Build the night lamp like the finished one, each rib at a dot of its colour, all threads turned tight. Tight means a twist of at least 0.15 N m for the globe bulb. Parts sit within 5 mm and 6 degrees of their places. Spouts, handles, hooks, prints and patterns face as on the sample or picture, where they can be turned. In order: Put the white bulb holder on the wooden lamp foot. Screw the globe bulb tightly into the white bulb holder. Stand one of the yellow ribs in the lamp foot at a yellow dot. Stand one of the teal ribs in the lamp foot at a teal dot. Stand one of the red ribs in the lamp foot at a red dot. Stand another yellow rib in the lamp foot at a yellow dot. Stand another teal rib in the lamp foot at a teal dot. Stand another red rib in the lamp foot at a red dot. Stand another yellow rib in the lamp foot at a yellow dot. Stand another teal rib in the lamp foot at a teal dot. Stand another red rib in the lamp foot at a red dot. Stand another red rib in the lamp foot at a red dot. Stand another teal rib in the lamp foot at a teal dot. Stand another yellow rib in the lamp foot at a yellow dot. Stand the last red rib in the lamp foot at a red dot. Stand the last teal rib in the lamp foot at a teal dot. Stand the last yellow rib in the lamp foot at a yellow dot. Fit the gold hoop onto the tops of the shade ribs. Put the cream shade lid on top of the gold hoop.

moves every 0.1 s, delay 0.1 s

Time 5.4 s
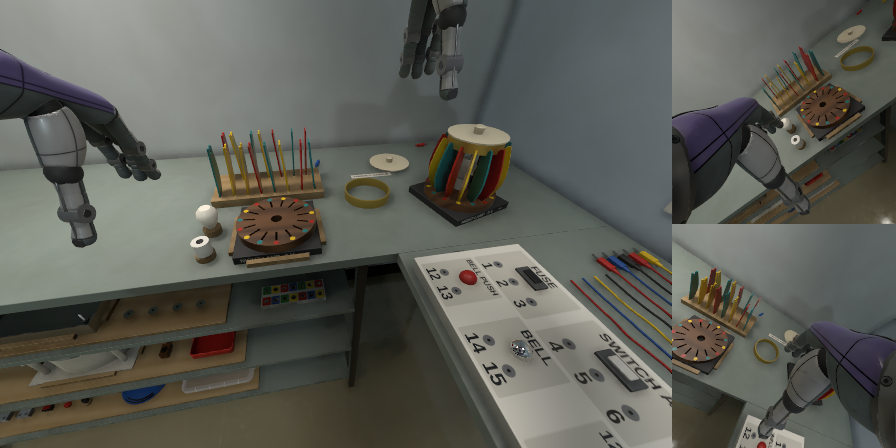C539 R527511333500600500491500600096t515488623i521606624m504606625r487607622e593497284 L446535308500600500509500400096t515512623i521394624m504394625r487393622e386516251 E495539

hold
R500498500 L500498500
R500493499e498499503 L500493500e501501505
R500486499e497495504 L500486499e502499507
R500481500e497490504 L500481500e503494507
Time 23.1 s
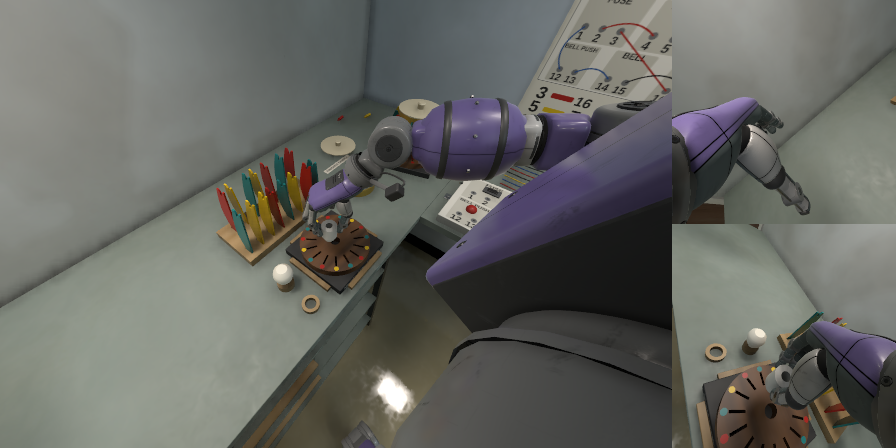C549 R499605341500600500400500496026t515525624i524566626m506567625r490543556e591542319 L387534262500600500565500424096t515512623i521394624m504394625r487393622e391528182 E459549

R507524519500496500500
R503520510
R502513503501499500500
R501506500
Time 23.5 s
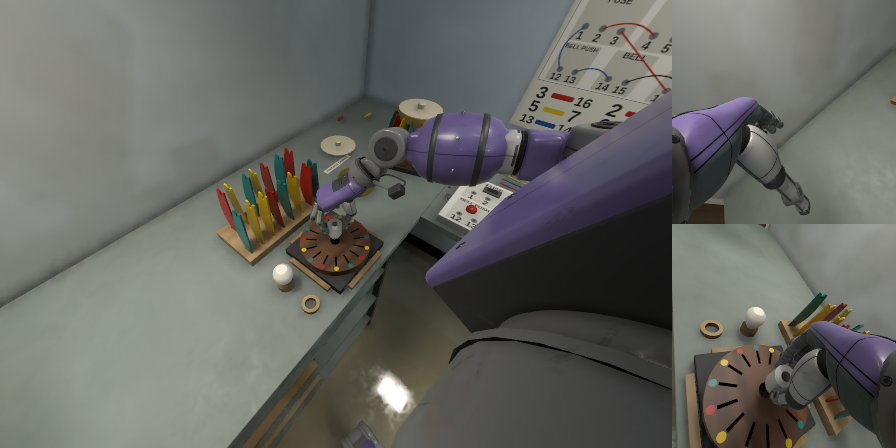C549 R502614348500600500400500491026t515525624i524566626m506567625r490543556e589548319 L387534262500600500565500424096t515512623i521394624m504394625r487393622e391528182 E459549

hold
hold
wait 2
R500502499
R500506499
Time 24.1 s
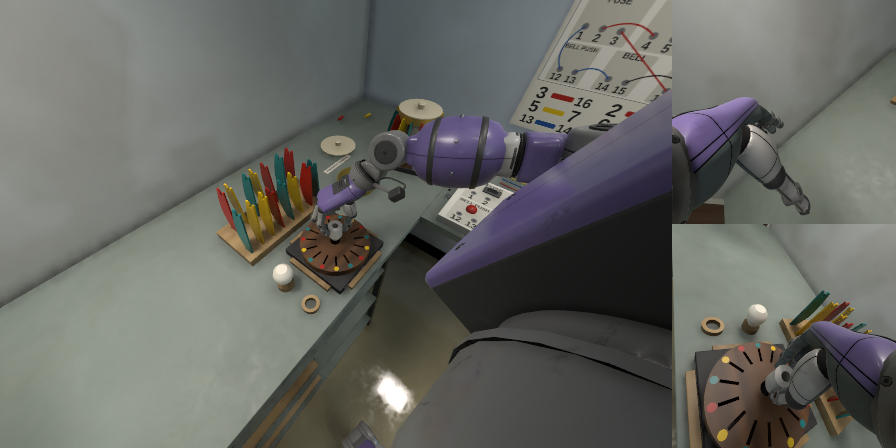C549 R502615348500600500400500490026t515525624i524566626m506567625r490543556e589549319 L387534262500600500565500424096t515512623i521394624m504394625r487393622e391528182 E459549

R499508499
R500508499
R500506500
R500504500
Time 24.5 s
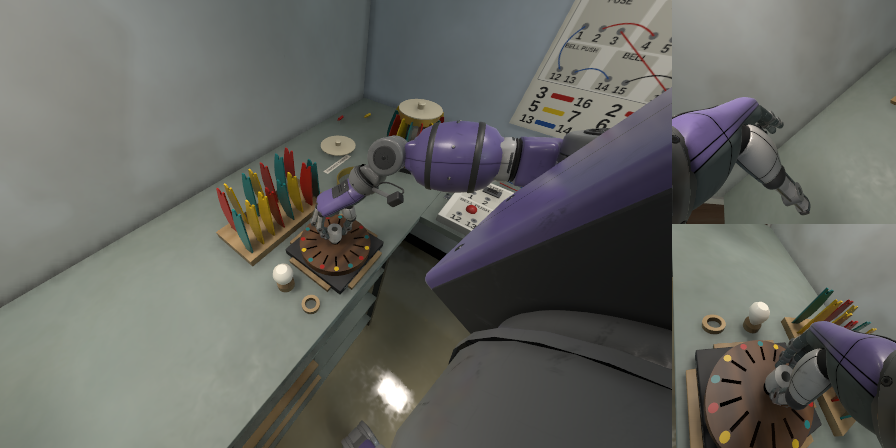C549 R502618347500600500400500490026t515525624i524566626m506567625r490543556e588550319 L387534262500600500565500424096t515512623i521394624m504394625r487393622e391528182 E459549

R500502500
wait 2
R500500500
Rt502520495i498488497m500492497
R500502500t504532488i497482494m500486494r500500501
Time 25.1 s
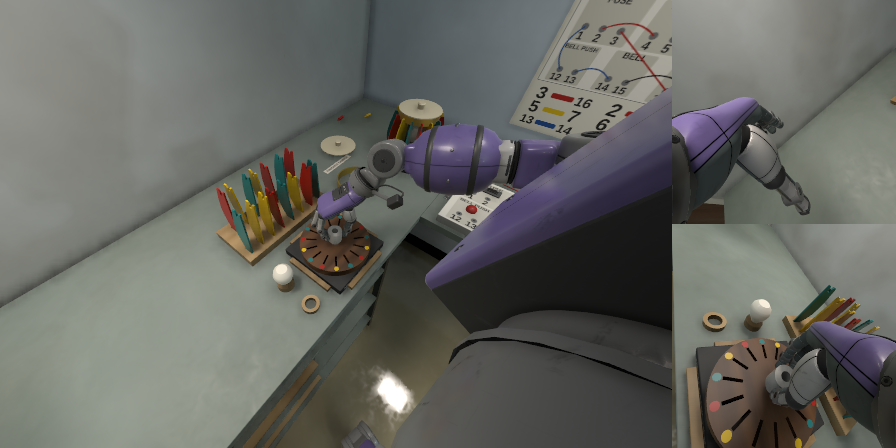C549 R502619347500600500400500490026t515525624i524566626m506567625r490543556e588551319 L387534262500600500565500424096t515512623i521394624m504394625r487393622e391528182 E459549

R500504500t505540483i497478492m499482492
R500506500t505540482
R500507500t505540482i496476491m499481492r500500499
R500509500
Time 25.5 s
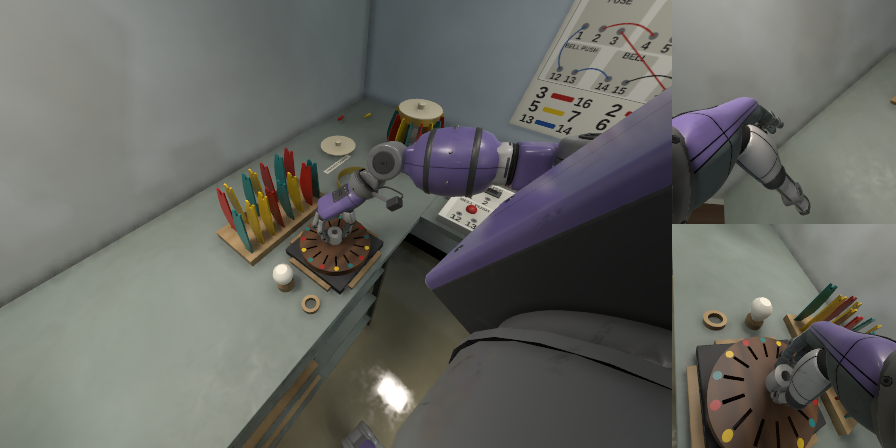C549 R502621347500600500400500490023t515527624i525566626m505566625r490543557e588552319 L387534262500600500565500424096t515512623i521394624m504394625r487393622e391528182 E459549

R500509499
R500511499
R500512500
Rt505541481i496479492
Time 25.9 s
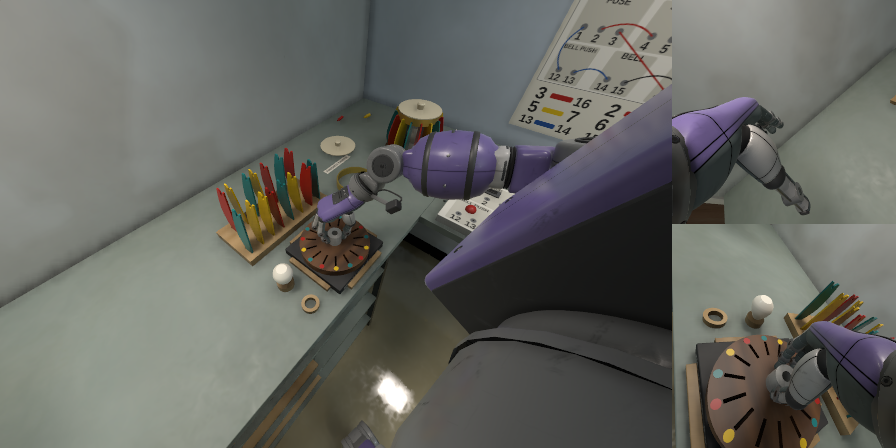C549 R501622348499600501400499490023t515526624i525564625m505565624r490543556e587553319 L387534262500600500565500424096t515512623i521394624m504394625r487393622e391528182 E459549

hold
hold
R500507499t504538484i496481493m500484493
R500504499t504536486i496483494m500485494
R500501500t504534487i496484494m501486494
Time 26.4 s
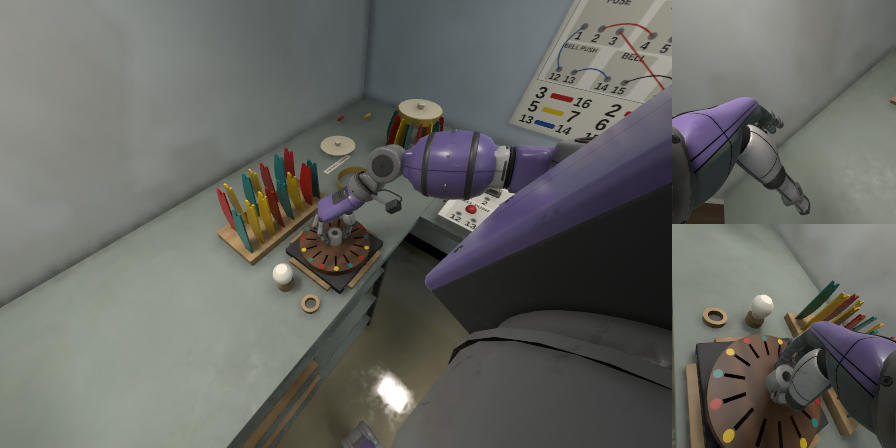C549 R501622348500600501400500490023t515526624i526564625m505565624r490543556e587553319 L387534262500600500565500424096t515512623i521394624m504394625r487393622e391528182 E459549

R500498500t504533488i496484495m501487495
R500498500t503532489i496484495
Rt503531489i497484495
Rt503530489
Rm500487494
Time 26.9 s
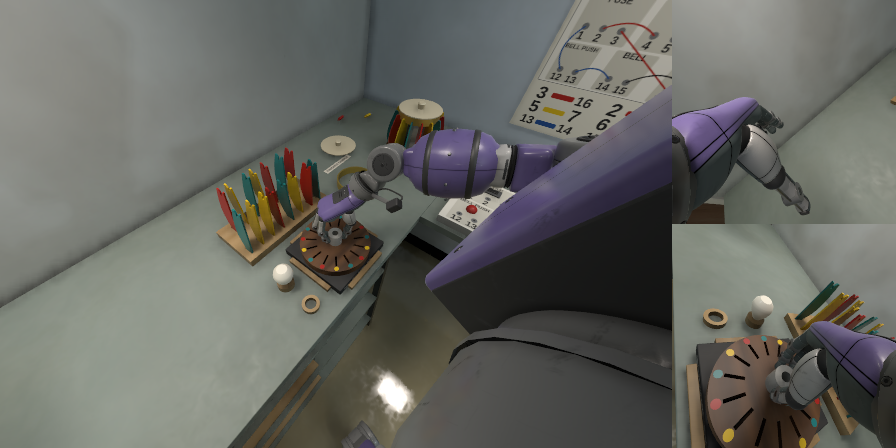C549 R502621347500600500400500490024t515526624i525565626m506565625r490543556e588553319 L387534262500600500565500424096t515512623i521394624m504394625r487393622e391528182 E459549

Rt502523493i497488496m500490496
Rt500508498i499496499m500496499
Rt500499500i500501500m500501500
Rt500499500i500501500m500501500
R500499499t500499500i500502500m500502500
Rt500499500i500502500m500502500
Rt500496500i500506500m500505500r500499502
R500500500t500490500i499510500m500511500r500499505
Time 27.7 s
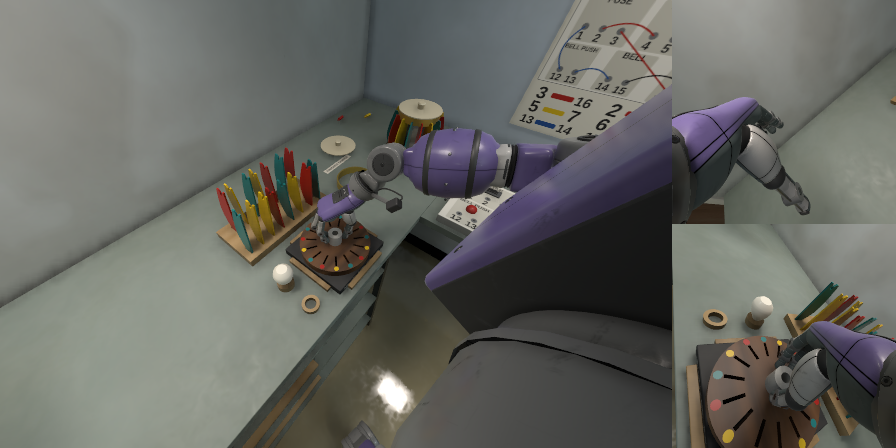C549 R502621347500600500400500490030t515523625i525568626m506568626r490543556e588552319 L387534262500600500565500424096t515512623i521394624m504394625r487393622e391528182 E459549

Rt500492500m500509500r500499505 L500500500
Rt500496500r500499506
Rr500499505
Rr500499504
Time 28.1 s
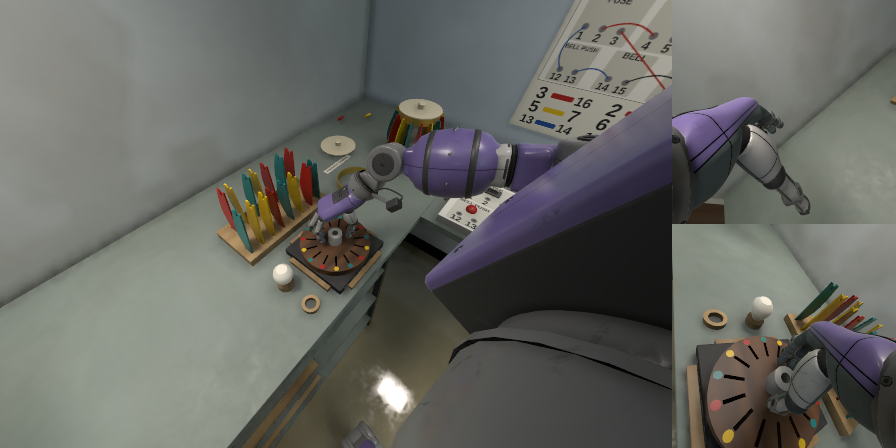C549 R502621347500600500400500490048t515515625i524578626m506578626r490541561e588552319 L387534262500600500565500424096t515512623i521394624m504394625r487393622e391528182 E459549

Rr500500503
hold
Rr500500501
R500499500
R500498500
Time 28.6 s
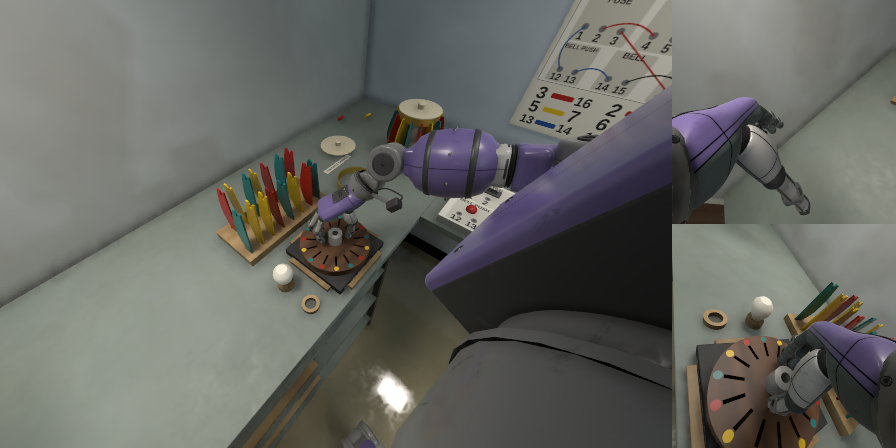C549 R502621347500600500400500490048t515515625i524578626m506578626r490541566e588552319 L387534262500600500565500424096t515512623i521394624m504394625r487393622e391528182 E459549

R500494500
R500488499
R497476497500499500500
R492467494500498500500t500499500i500502500m501501500
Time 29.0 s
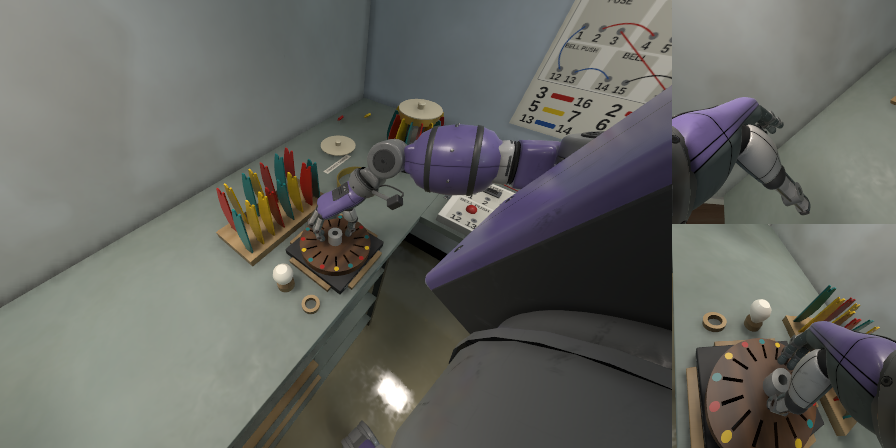C549 R502618347500600500400500490048t515515625i524578626m506578626r490540566e588551319 L387534262500600500565500424096t515512623i521394624m504394625r487393622e391528182 E459549

R484466488500496500500
R475472481499494500500t500498500m500502500
R466482474499491500500t500498500i500502500m500502500
R462493470500490500500t500498500m500502500
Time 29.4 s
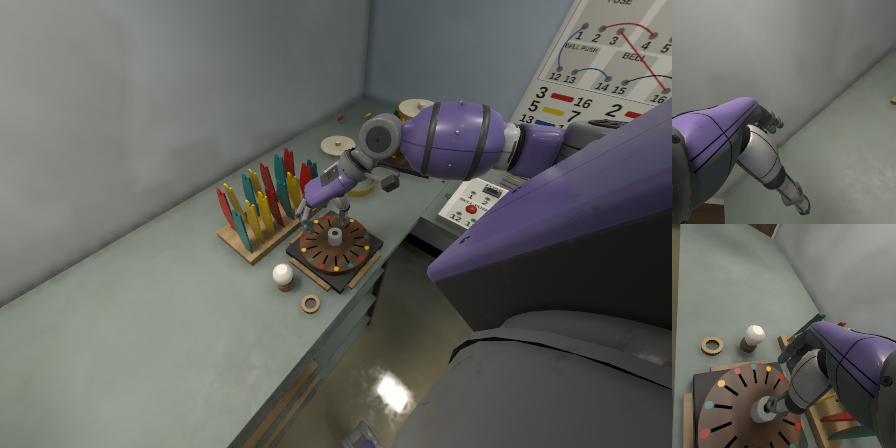C549 R495604342500600500401500484050t515514625i524580626m507580626r490540566e586550321 L387534262500600500565500424096t515512623i521394624m504394625r487393622e391528182 E459549

R461502469500490500500t500497500i499503500m500502500e467525509
R463510471500491500500m500502500
R469520476500492500500m500502500
R478526482500494500500
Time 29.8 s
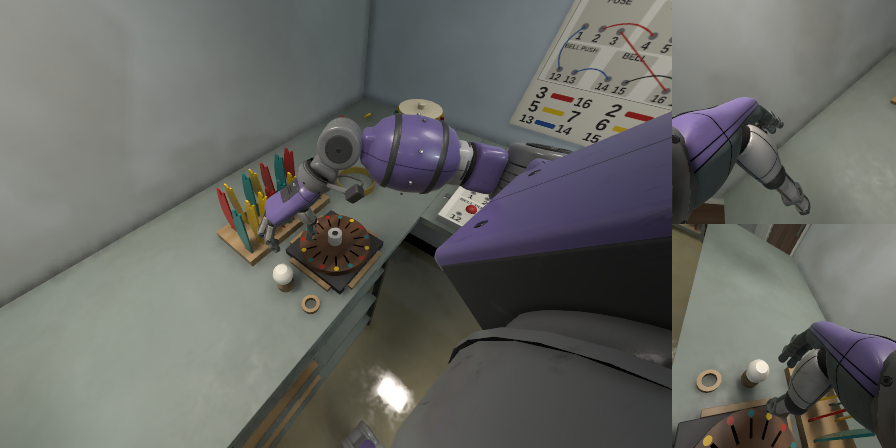C549 R478605329500600500405500470055t515511625i523582626m506582626r490540566e572561325 L387534262500600500565500424096t515512623i521394624m504394625r487393622e391528182 E459549

R488522491
R495515496
R499508499
hold
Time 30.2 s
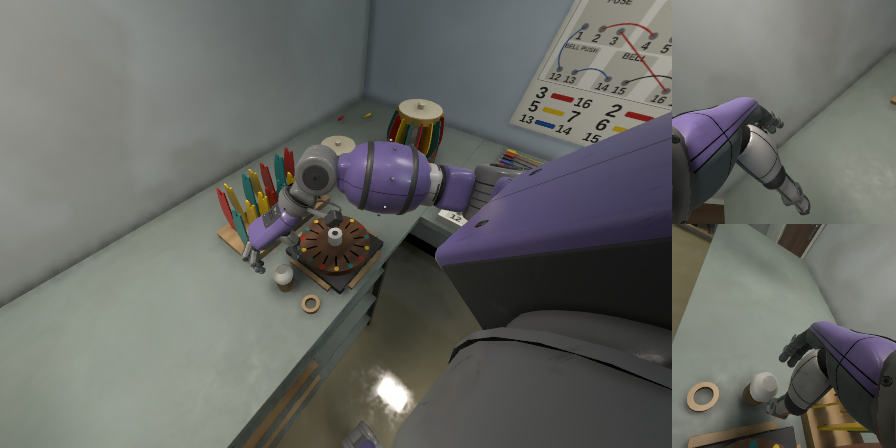C549 R472614324500600500406500465057t515511625i523583626m506583625r490540566e566568324 L387534262500600500565500424096t515512623i521394624m504394625r487393622e391528182 E459549

hold
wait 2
R501503499
R502507498
R502511498
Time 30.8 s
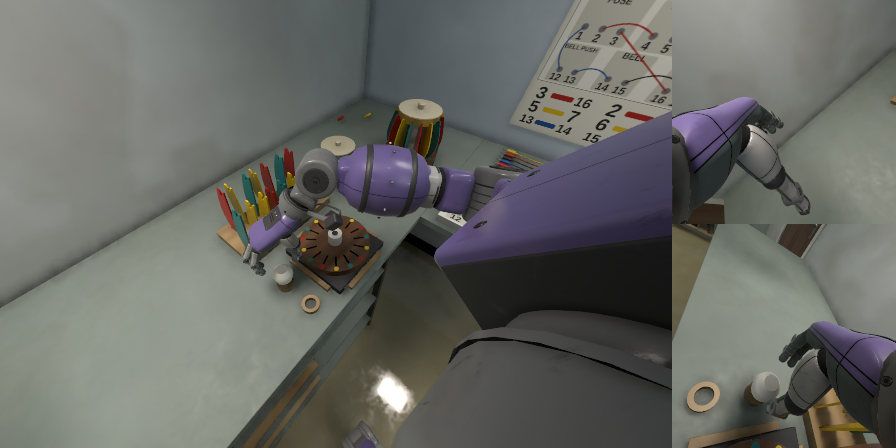C549 R472615324500600500406500465057t515511625i523583626m506583625r490540566e566568323 L387534262500600500565500424096t515512623i521394624m504394625r487393622e391528182 E459549

R502514498
R501515498
R500515499t500503500i500498500m500497500
R500512500t500505500i500496500m500495500
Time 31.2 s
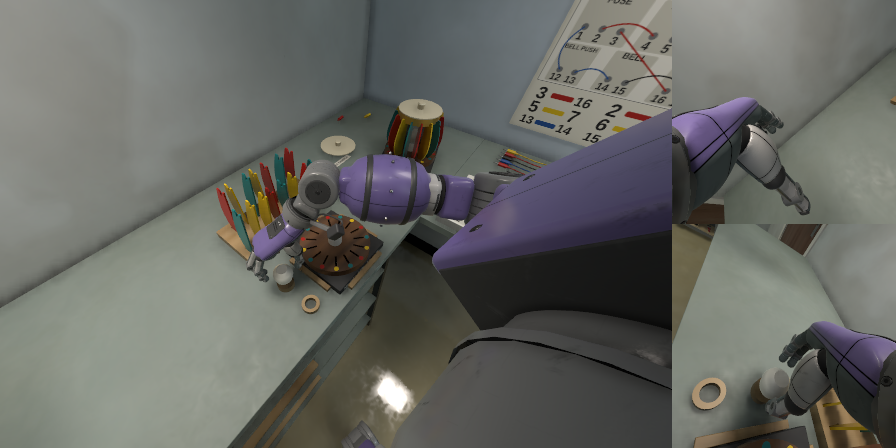C549 R473620323500600500406500465057t515511625i523583626m506583625r490540566e567570322 L387534262500600500565500424096t515512623i521394624m504394625r487393622e391528182 E459549

R500507500m500495500
R500504500t500504500i500495500m500495500
Rt500504500i500495500m500495500
Rt500504500i500494500m500495500
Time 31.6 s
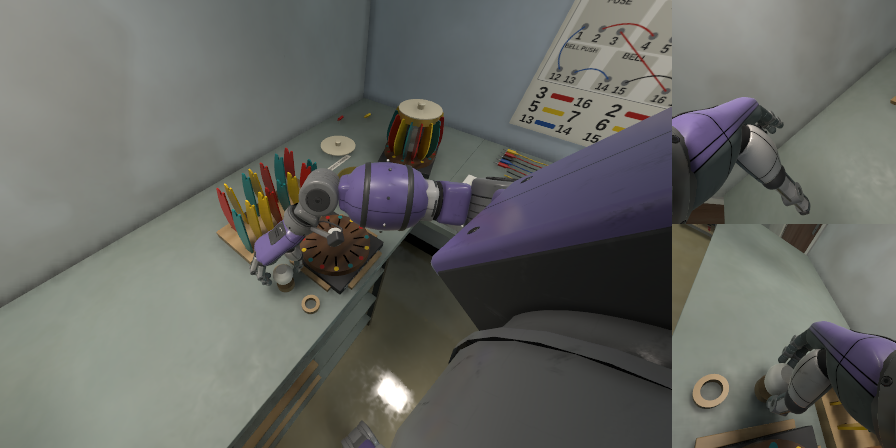C549 R473624323500600500406500465047t515515625i523578626m506578626r490540566e566571321 L387534262500600500565500424096t515512623i521394624m504394625r487393622e391528182 E459549

Rt500504500i500494500m500495500
Rt500505500i500493500m500494500
Rt500500499i500498500m500494500
Rt500505499i500496499m500498499
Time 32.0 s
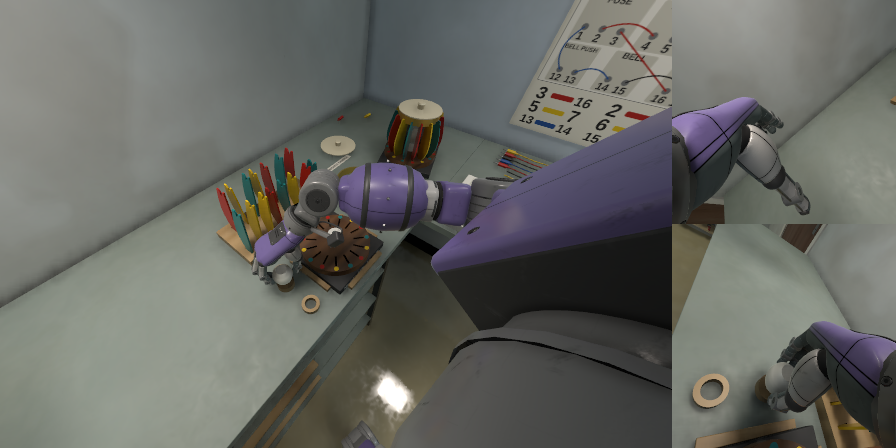C549 R473624323500600500406500465038t515518625i523572626m506572626r490540566e566571321 L387534262500600500565500424096t515512623i521394624m504394625r487393622e391528182 E459549

Rt501515497i500493498m500496498r500500498
Rt502523495i499490497m500493497r500500497
Rt502524495i499489498m500491497
Ri499488497m499490497r500500497
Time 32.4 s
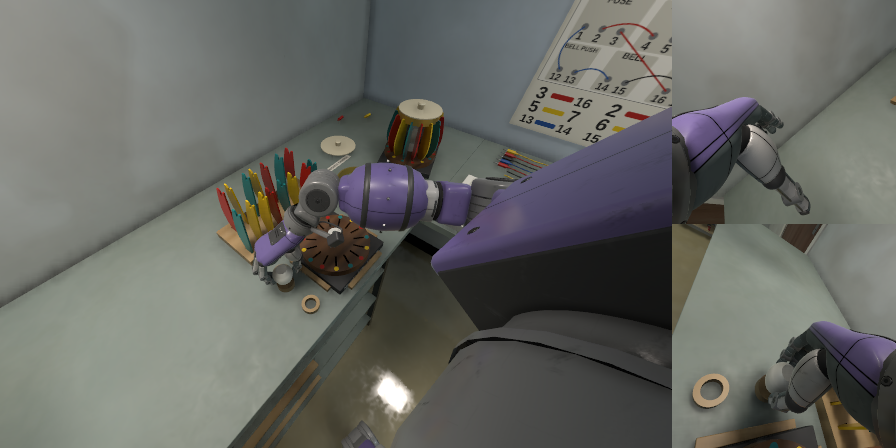C549 R473624323500600500406500465035t515520624i524571626m506571625r490540564e566571321 L387534262500600500565500424096t515512623i521394624m504394625r487393622e391528182 E459549

Rr500500497
Ri498487497
R500499500r500500497
R500495500
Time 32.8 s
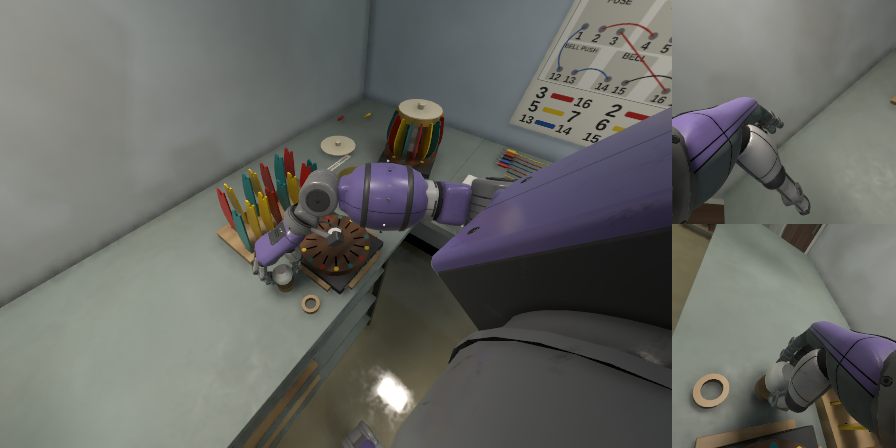C549 R473624323500600500406500465034t515521624i524571626m506570625r490540561e566571321 L387534262500600500565500424096t515512623i521394624m504394625r487393622e391528182 E459549

R501489501500499500500r500501497
R502479502500496500500
R504469504500492500500
R508463508500486500500r500501498
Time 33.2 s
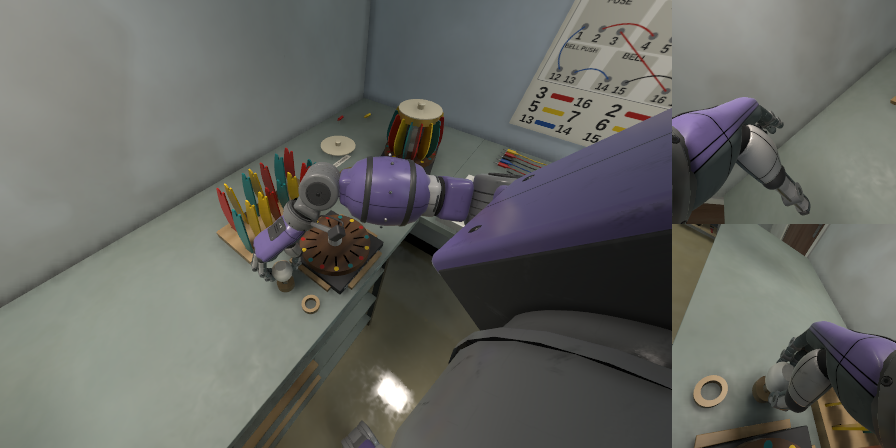C549 R473619323500600500407500463034t515521624i524571626m506570625r490541558e567569322 L387534262500600500565500424096t515512623i521394624m504394625r487393622e391528182 E459549

R512462511500479500500
R515468513499474500500
R517478514499471500500
R518488515500469499500
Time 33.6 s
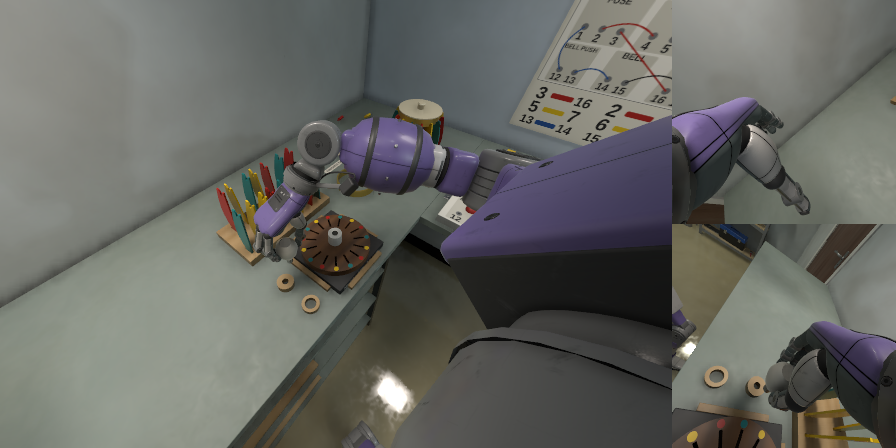C549 R478604328500600500422500438034t515521624i524571626m506570625r490542556e565563327 L387534262500600500565500424096t515512623i521394624m504394625r487393622e391528182 E459549

R518495516500469499500
R518499516500469500500
R517501515500469500500
R518501515500469499500e482493507
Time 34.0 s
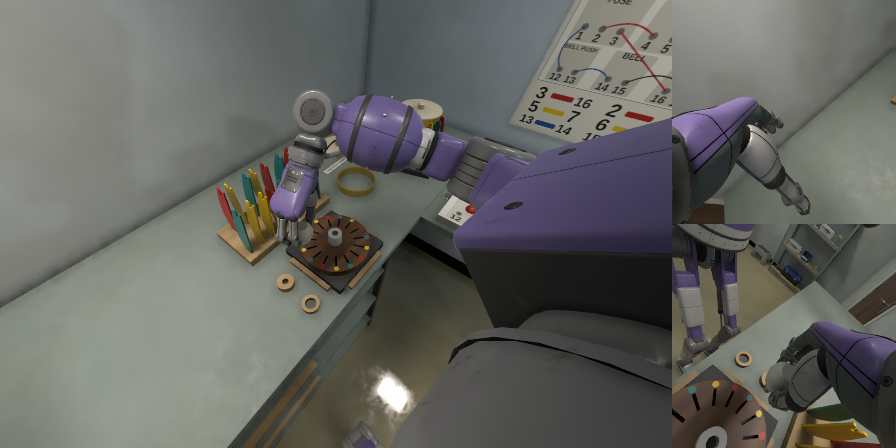C549 R486600334499600500457500410034t515521624i524571626m506570625r490542556e559561330 L387534262500600500565500424096t515512623i521394624m504394625r487393622e391528182 E459549

R517501515500469499500e485485509
R517500516500469499500e488479511
R518500516500469499500e490477510
R517500515500471500500e492479508
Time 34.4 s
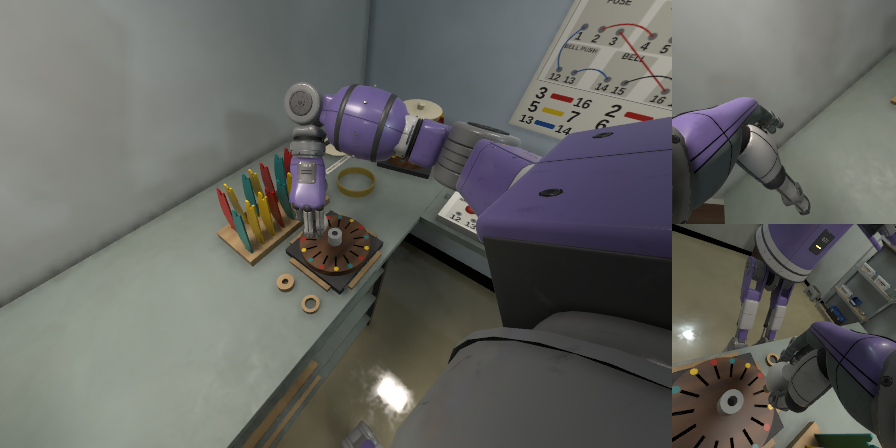C549 R493601341500600500502500400034t515521624i524571626m506570625r490542556e553555334 L387534262500600500565500424096t515512623i521394624m504394625r487393622e391528182 E459549

R515500513501474500500e494482506
R513502511501478500500e496486504
R509503508500484500500e497489503
R505506504500492499500e498494502
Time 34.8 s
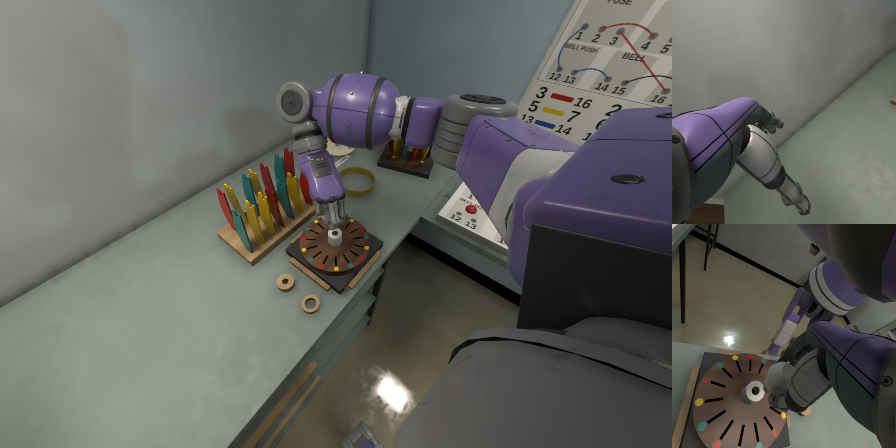C549 R500601347499600500541500409034t515521624i524571626m506570625r490542556e550547336 L387534262500600500565500424096t515512623i521394624m504394625r487393622e391528182 E459549

R502509501e498498501
R500505500501499500500
hold
R500501500
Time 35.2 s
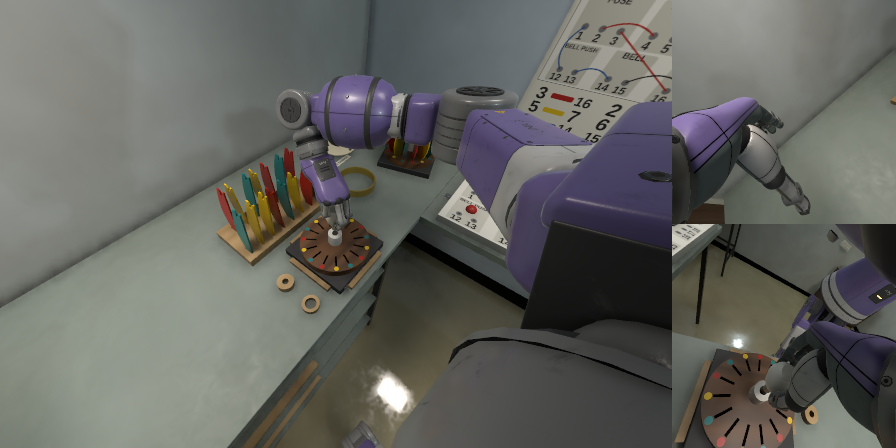C549 R501604348500600500548500412034t515521624i524571626m506570625r490542556e550545337 L387534262500600500565500424096t515512623i521394624m504394625r487393622e391528182 E459549

hold
R500500500
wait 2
R500503499
R500506499e500499500
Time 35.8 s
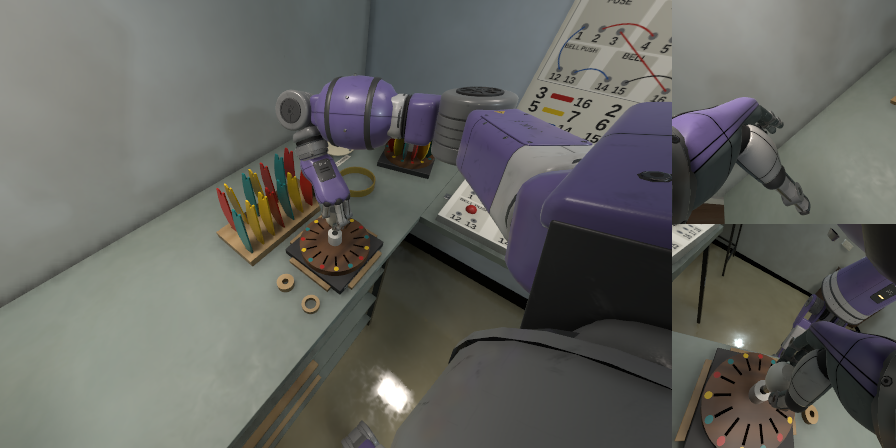C549 R501604348500600500548500412034t515521624i524571626m506570625r490542556e550545337 L387534262500600500565500424096t515512623i521394624m504394625r487393622e391528182 E459549

R500507499e499496501
R500507500e499496501
R501506500
R500505500
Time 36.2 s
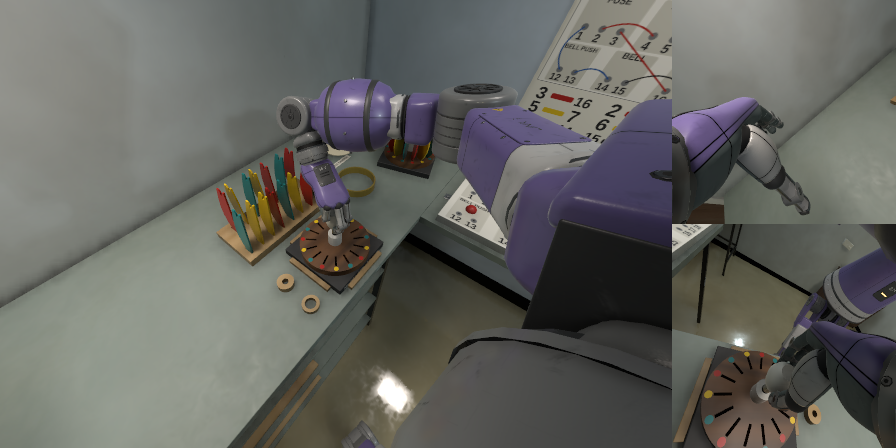C549 R502607347500600500548500412034t515521624i524571626m506570625r490542556e549544337 L387534262500600500565500424096t515512623i521394624m504394625r487393622e391528182 E459549

R500502500
hold
Rt501522495m501490497r499501500
hold
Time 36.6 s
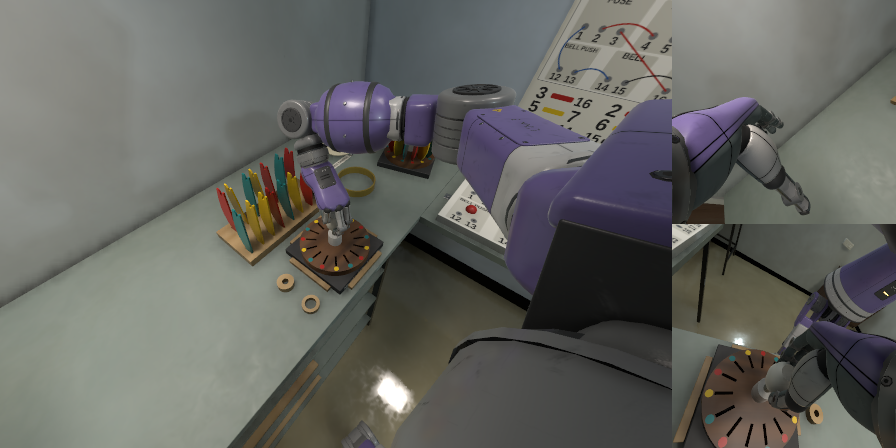C549 R502608347500600500548500412034t515521624i524571626m506570625r490542556e549545337 L387534262500600500565500424096t515512623i521394624m504394625r487393622e391528182 E459549

hold
R500502500
R500504500
R500504500
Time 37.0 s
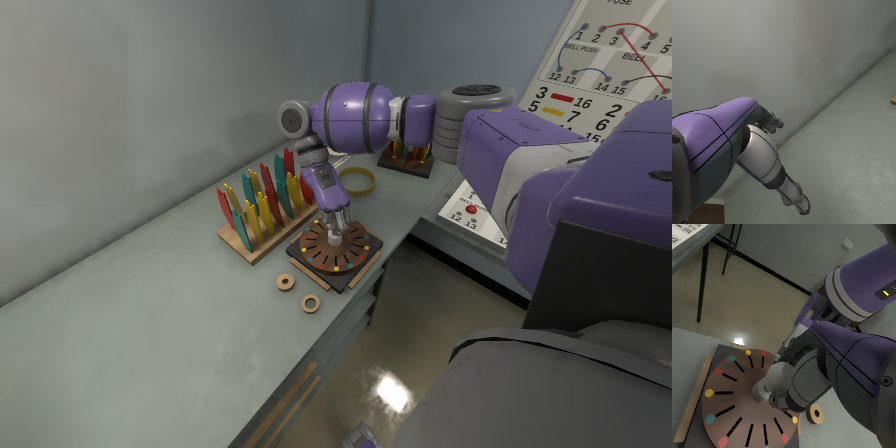C549 R502608347500600500548500412034t515520624i524570626m507570625r489543556e549545337 L387534262500600500565500424096t515512623i521394624m504394625r487393622e391528182 E459549

R500503500500502500500
R500502500500510500500
R500501500500521500500
R500501500500534500500
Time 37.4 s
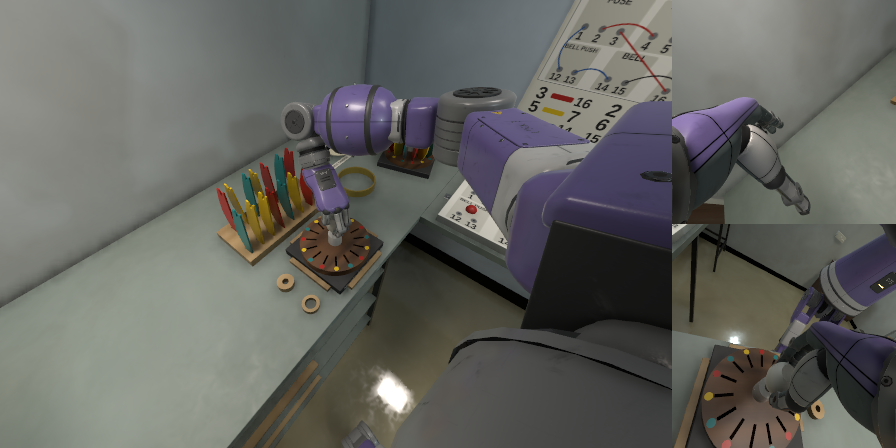C549 R502609347500600500538500408034t514520624i524570626m507570625r489543556e550546337 L387534262500600500565500424096t515512623i521394624m504394625r487393622e391528182 E459549

R500501501500543500500
R500501501501547501500e534496493
R501501501501549501500t504523494m499491497
R501501501500549501500
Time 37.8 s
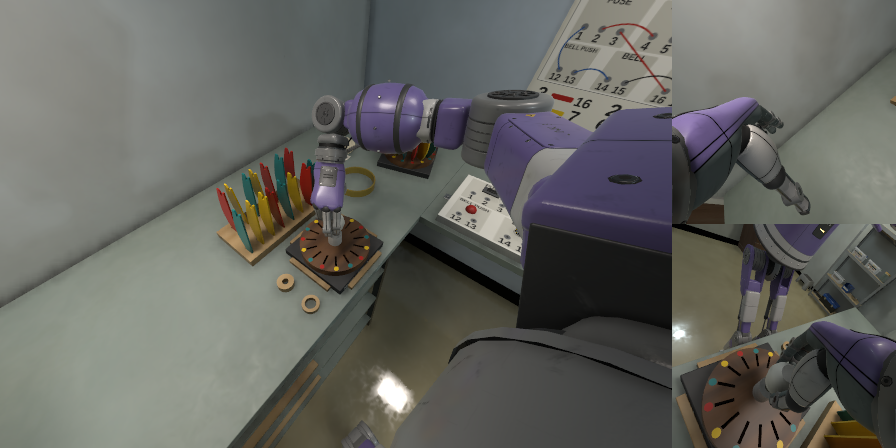C549 R501610348500600501475501403034t514520624i524570626m507570625r489543556e560546335 L387534262500600500565500424096t515512623i521394624m504394625r487393622e391528182 E459549

R501501501500549500500
R501501501500549500500
R501501500500549501500
R502501500501546501500
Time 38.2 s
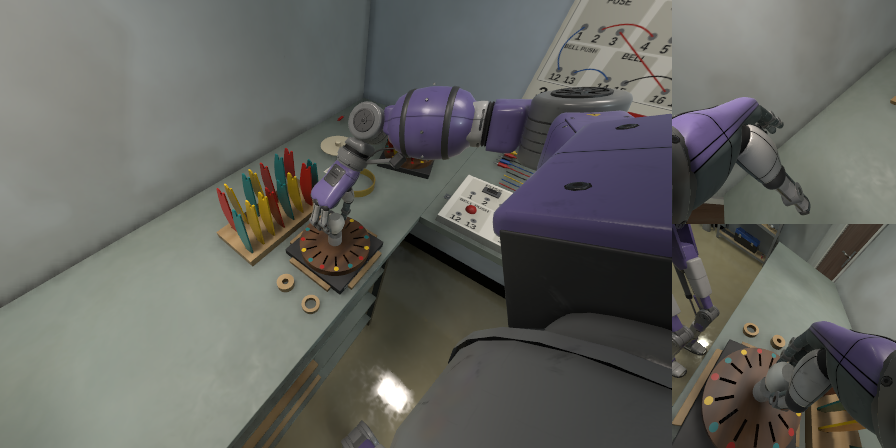C549 R501610348501600500417501445034t514521624i524570626m507570625r489543556e577542329 L387535262500600500565500424096t515512623i521394624m504394625r487393622e391528182 E459549

R502502500501545500500
R502502500500540500500
R502501499500535500500
R502502499500533500500
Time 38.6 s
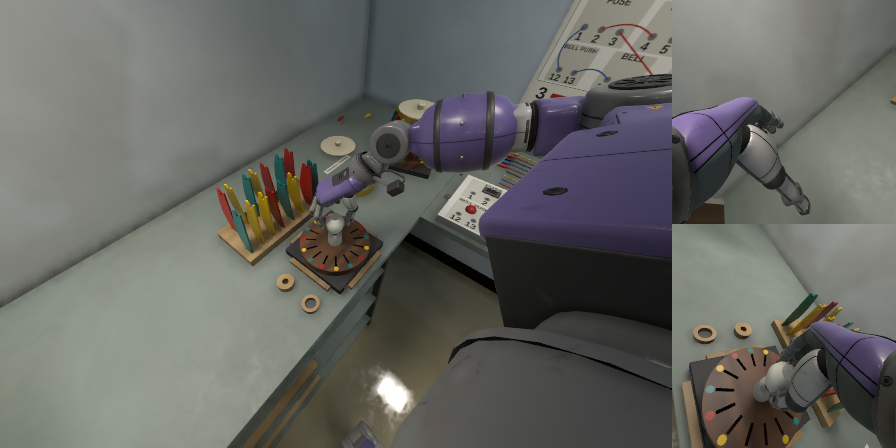C549 R502610348500600500400500504034t515521624i524571626m507570625r489543556e589537323 L387535262500600500565500424096t515512623i521394624m504394625r487393622e391528182 E459549

R501502499500533500500
R501502498500532500500
R501502499500532499500
R501502499500537499500
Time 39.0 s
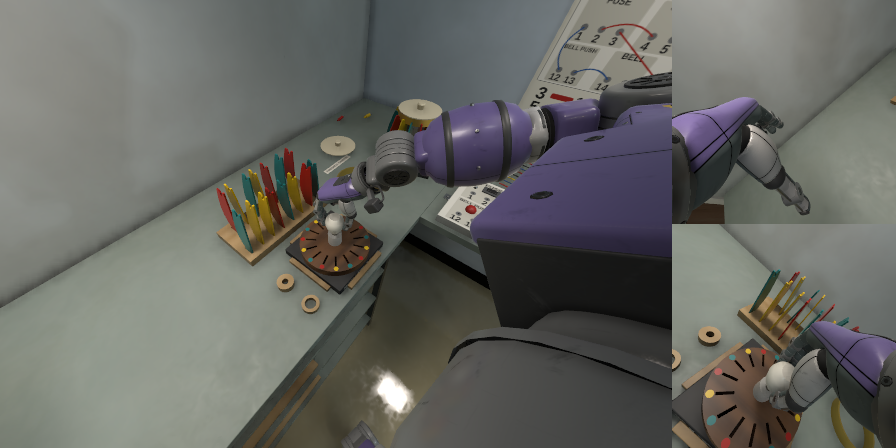C549 R502610348500600500414500551034t514521624i524571626m506571625r489543556e591535320 L387534262500600500565500424096t515512623i521394624m504394625r487393622e391528182 E459549

R501502499501543499500e487509510
R501502499501547500500
R500501499500548500500
R500501498500548499500
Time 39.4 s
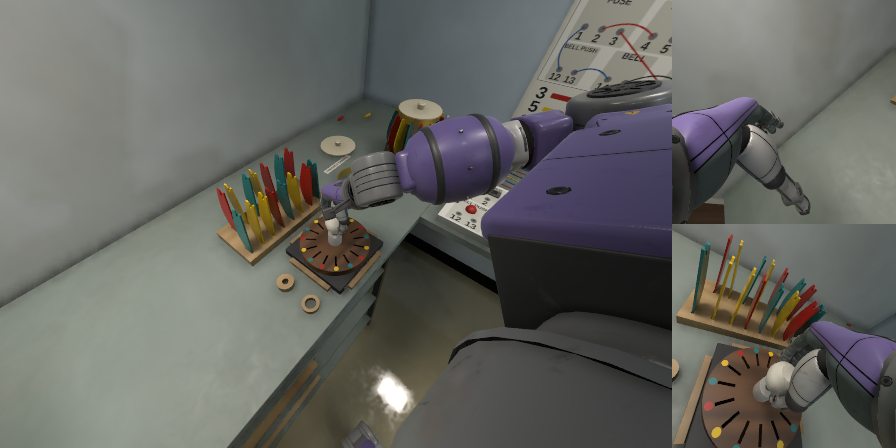C549 R502610348499600500461500592034t515521624i524571626m507571625r489543556e586539324 L387534262500600500565500424096t515512623i521394624m504394625r487393622e391528182 E459549

R500502498500550499500
R500502499500550499500
R500501499500549499500
R500501498500546499500e459516509
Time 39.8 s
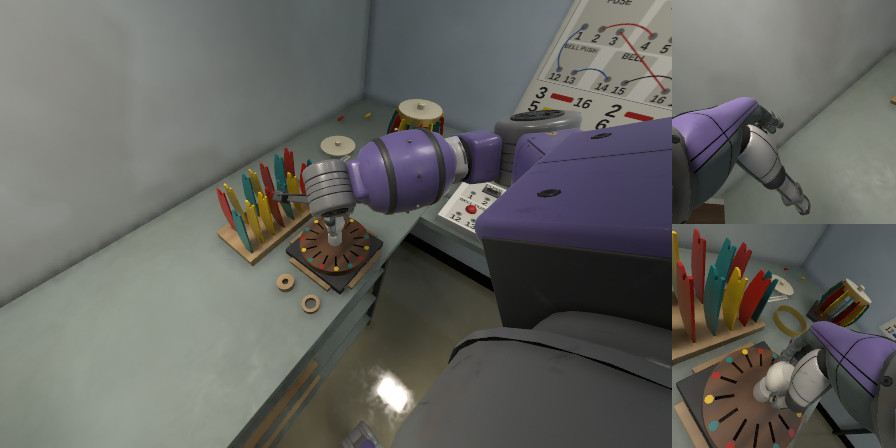C549 R502610348499600500533500594034t515521624i524571626m506570625r489543556e571550330 L387534262500600500565500424096t515512623i521394624m504394625r487393622e391528182 E459549

R499502498500543499500t504522495e462494513
R499501499500539499500e466480515
R500501499499532499500e475481510
R500501500499524499500e483488506
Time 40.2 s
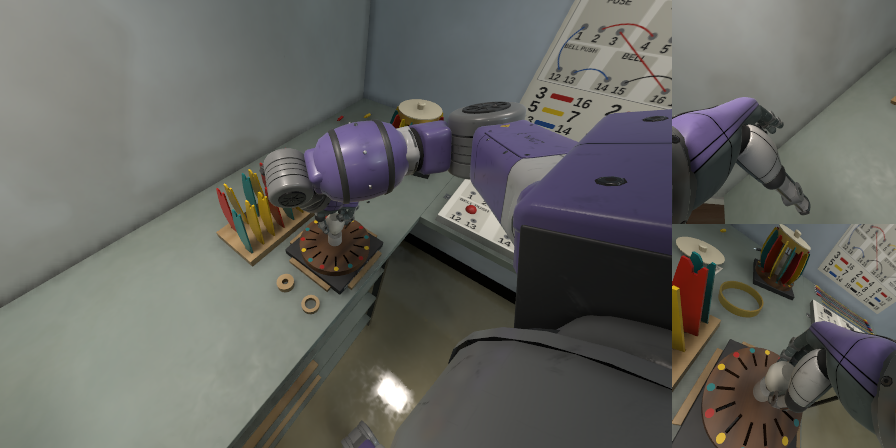C549 R502610347500600501581500558034t516521624i524571626m507570625r489543556e555550335 L387534262500600500565500424096t515512623i521394624m504394625r487393622e391528182 E459549

hold
R500501500500503500500
hold
hold
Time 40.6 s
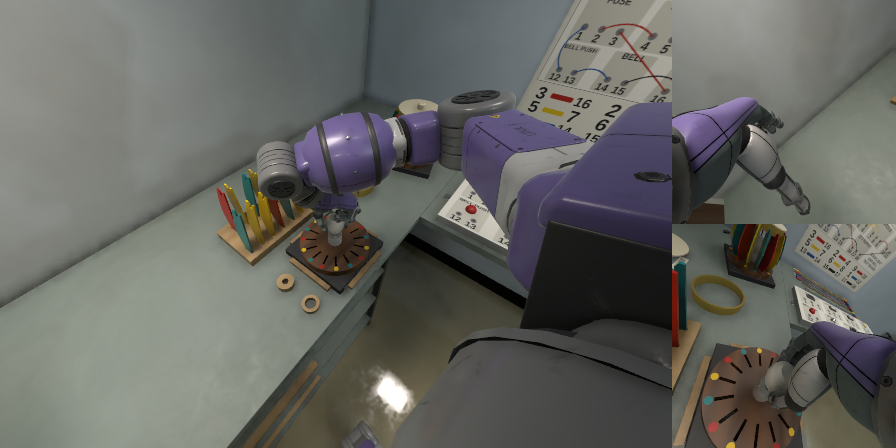C549 R502610347500600501590500545034t516521624i524571626m506570625r489543556e551547337 L387534262500600500565500424096t515512623i521394624m504394625r487393622e391528182 E459549

R499500500t501513497i499492498m500494498
R499500500500501500500t500502500i500499500m500499500
R499499500500500500500t500499500i500501500m500501500
R499499500500497500500t500499500i500501500m500501500
R500499501500487500500t500498500i500502500m500502500
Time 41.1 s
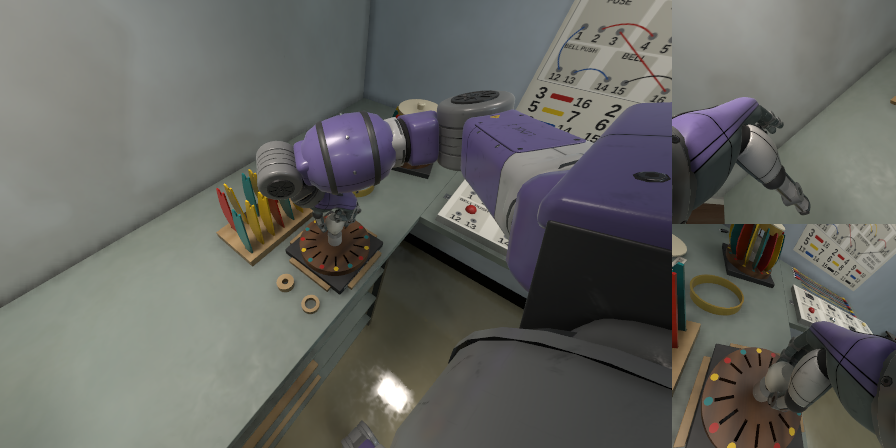C549 R502610347500600501590500544037t516519625i524572626m507571625r489543556e551547336 L387534262500600500565500424096t515512623i521394624m504394625r487393622e391528182 E459549

R500499501500476500500t500498500i500502500m500502500
R500500500500462500500t500494500i500508500m500508500r500499503e521488499
R500500500500451500500t500493500i500508500m500511500r500499505
R500500500500445500500t500495500m500508500r500499505
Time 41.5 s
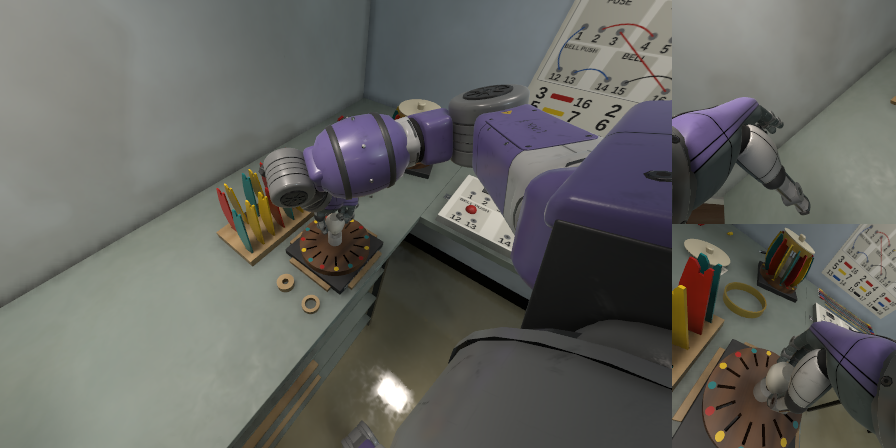C549 R502610348500600500569500573044t516517625i524576626m507575625r489543556e556544336 L387534262500600500565500424096t515512623i521394624m504394625r487393622e391528182 E459549

R501500500500444500500m500503500r501499505
R501500500500445500500m500499500r501499505
R501500500500445500500r500499504
R501500500500447500500r500499503
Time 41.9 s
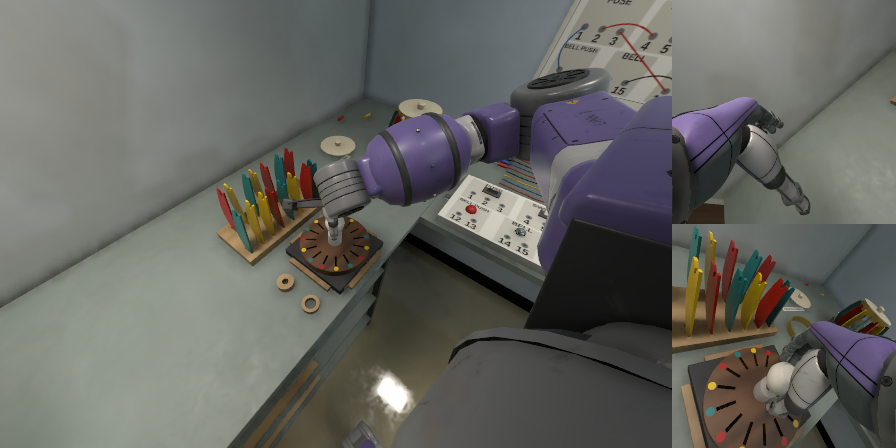C549 R502610348500600500492500600055t516512625i524582626m507583625r490541563e575538331 L387534262500600500565500424096t515512623i521394624m504394625r487393622e391528182 E459549

R501500500499449500500
R501500500499455500500t499500500
R500500501500464501500
R500500502500467501500
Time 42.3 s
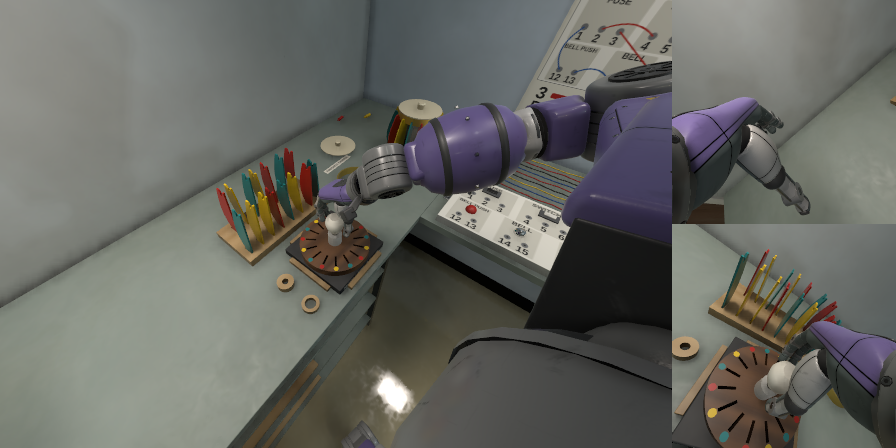C549 R502610347502600500426501568055t515511625i524582626m507582625r490540566e589534322 L387534262500600500565500424096t515512623i521394624m504394625r487393622e391528182 E459549

R500500502499468501500
R500500501500469500500
R500500501500469500500
R500499500500468500500e490498508
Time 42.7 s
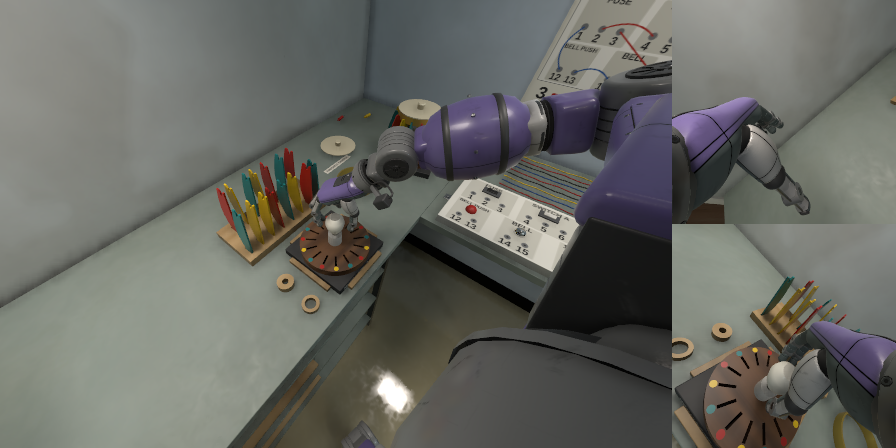C549 R502610347501600500403501526055t515511624i524582626m507582625r490540566e590533321 L387534262500600500565500424096t515512623i521394624m504394625r487393622e391528182 E459549

R500500500500466500500
R500500500500461500500
R499500499499457500500
R499499499500452500500
